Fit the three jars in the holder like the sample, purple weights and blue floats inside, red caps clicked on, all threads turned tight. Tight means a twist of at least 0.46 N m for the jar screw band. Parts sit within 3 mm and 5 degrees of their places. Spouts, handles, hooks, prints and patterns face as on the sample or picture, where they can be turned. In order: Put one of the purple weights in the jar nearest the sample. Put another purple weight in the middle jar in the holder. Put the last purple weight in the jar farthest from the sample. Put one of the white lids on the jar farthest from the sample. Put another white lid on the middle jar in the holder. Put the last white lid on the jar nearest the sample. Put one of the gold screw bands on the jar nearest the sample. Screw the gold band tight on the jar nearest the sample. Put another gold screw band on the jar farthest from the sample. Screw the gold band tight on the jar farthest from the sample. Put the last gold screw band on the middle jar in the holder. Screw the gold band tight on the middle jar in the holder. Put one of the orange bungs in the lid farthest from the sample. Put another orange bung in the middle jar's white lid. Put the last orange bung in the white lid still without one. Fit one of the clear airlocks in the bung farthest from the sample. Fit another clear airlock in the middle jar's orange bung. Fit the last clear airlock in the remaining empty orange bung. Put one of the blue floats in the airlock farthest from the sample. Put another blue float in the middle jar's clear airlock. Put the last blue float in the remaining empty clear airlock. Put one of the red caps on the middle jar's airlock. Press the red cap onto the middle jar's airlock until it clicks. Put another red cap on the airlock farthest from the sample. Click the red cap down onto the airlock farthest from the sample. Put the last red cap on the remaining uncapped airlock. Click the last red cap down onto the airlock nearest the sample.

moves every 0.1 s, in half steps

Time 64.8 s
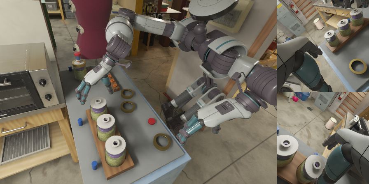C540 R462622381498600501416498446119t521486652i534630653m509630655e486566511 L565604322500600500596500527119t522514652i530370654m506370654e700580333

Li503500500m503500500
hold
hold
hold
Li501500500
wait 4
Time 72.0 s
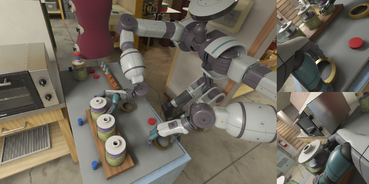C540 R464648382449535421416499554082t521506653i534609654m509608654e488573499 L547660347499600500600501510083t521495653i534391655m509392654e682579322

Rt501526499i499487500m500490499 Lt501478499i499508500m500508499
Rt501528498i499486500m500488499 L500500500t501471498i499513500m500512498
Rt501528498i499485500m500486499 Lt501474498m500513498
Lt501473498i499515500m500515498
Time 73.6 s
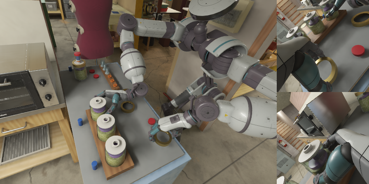C540 R464648382449535421416499554079t521508653i534608655m509608655e488573499 L546650348499600500599501512078t521491653i534393655m509392654e683580323

L459450516499474498500t503472497
L448460520499466498500
L446468520500464500500
L446472520500464500500
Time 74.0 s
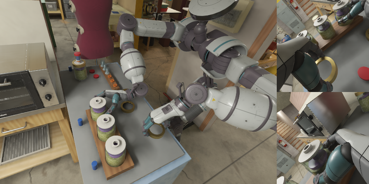C540 R464648382449535422416499554079t521508653i534608655m509608655e488573499 L535641352500600500593500537078t522491653i534392655m509392654e669582317

L446472520498464501500
L446472520498464501500
L446474520497466499500
L446472520497466499500
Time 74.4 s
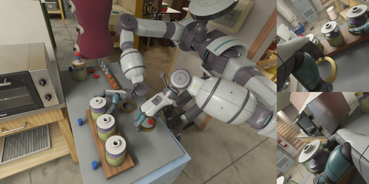C540 R464648382449535422416499555079t521508653i534608655m509608655e488573499 L523634356500600500580500560078t522491653i534392655m509392654e647585312

L446472520500464500500e384500492
L446472520500464500500
L446472520497466499500
L446474520497466499500t501473497i499514499
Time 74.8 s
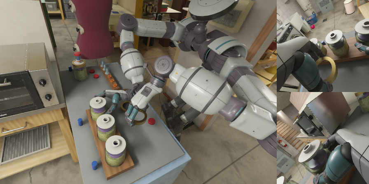C540 R464648382449535422416499554079t521508653i534608655m509608655e488573499 L513629360500600500563500577078t522491653i534392655m509392654e622585311

L446474520497464499500
L446474520499464498500
L446474522500466500500e395488527
L446478522498466501500e404472528
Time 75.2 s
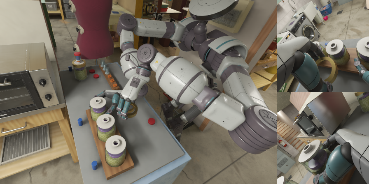C540 R464648382449535422416499554079t521508653i534608655m509608655e488573499 L501623364500600501541500591078t522491653i534393655m509392654e599583315

L446482520497464499500e409456530
L446486520499464498500e413452535
L446488520500466500500e420442539
Re500500500 L448492520498466501500e428432542
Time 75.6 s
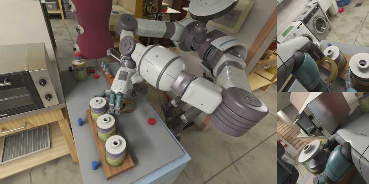C540 R464648382449535422416499554079t521508653i534608655m509608655e488573499 L490620369500600500515499599078t522491653i534393655m509392654e581573322

L448492520498466501500e431434545
L448492520500466500500e433442549
L446492520500464500500e432448553
Rt502528497m499487498 L446496520500464500500e434452557
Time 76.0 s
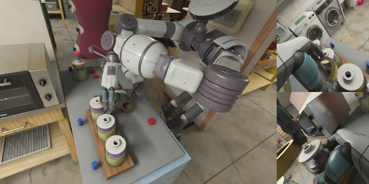C540 R464648382449535422416499554079t521508653i534608655m509608655e488573499 L476619373500600500484500599078t522491653i534393655m509392654e566560333

L448498520498466501500e438458557
L449498519498466501500e442470556
L451500518500468500500e448476554
L461506515500474500500t500472497e457488544
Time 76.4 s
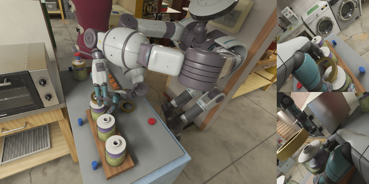C540 R464648382449535422416499554079t521508653i534608655m509608655e488573499 L467619377501600500463500593078t522491653i534393655m509392654e553553345

L472508511499482503500e471494530
L487506505
L497502503
hold
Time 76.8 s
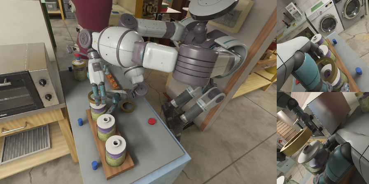C540 R464648382449535422416499554079t521508653i534608655m509607654e488573499 L463620378500600500455500589078t521491653i534393655m509392654e549552349

L500500500500500500500
L500502500
L500514500e500490504
L499526503e496480512
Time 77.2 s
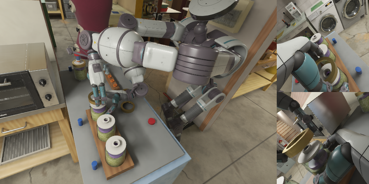C540 R464648382449535422416499554079t521508653i534608655m509607654e488573499 L463622378500600500455500589078t521491653i534393655m509392654e549552350

L499536503501500497500e493480515
L501540502e492486514
L500534500e492486514
L500524500e495488510
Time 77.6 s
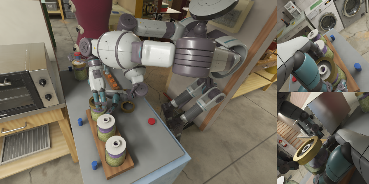C540 R464648382449535421416499554079t521508653i534608655m509607654e488573499 L463629379501600500455500589078t521491653i534393655m509392654e547548353

L500510500
Lt502472498
hold
L499502498
